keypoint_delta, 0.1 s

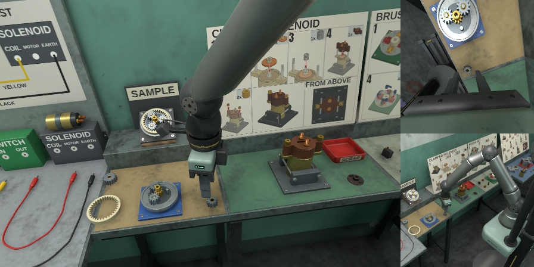R -13 421 397, 0 100 0, 20 0 98, 38. Camera 488, -4 57 82, 100 7 0

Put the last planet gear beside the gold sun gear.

R507517499501501499498501500
